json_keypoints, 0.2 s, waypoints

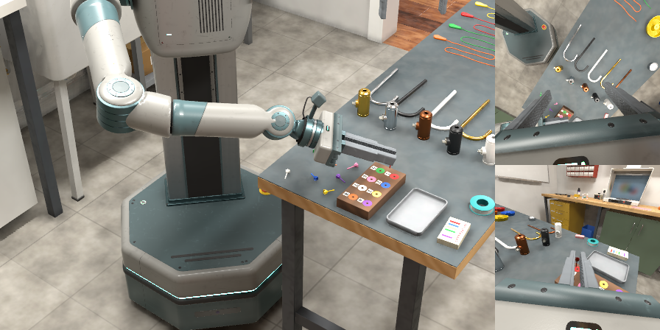R 591 389 79, 20 93 -31, 97 -23 -6, 11. L 344 491 299, 0 0 -100, 0 100 0, 128. Camera 1994 -62 1171, -79 8 -61, 12 99 -3
{"right": {"points": [567.3, 277.8, 115.6, 576.5, 392.9, 79.4, 606.4, 385.8, 77.7]}, "left": {"points": [343.7, 491.5, 418.8, 343.6, 565.2, 298.6, 343.5, 417.2, 299.0]}}

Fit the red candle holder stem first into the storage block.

{"right": {"points": [571.9, 281.8, 97.0, 582.3, 399.1, 70.1, 610.1, 392.9, 68.7]}, "left": {"points": [343.5, 491.3, 418.7, 343.4, 565.2, 298.7, 343.3, 417.2, 298.8]}}
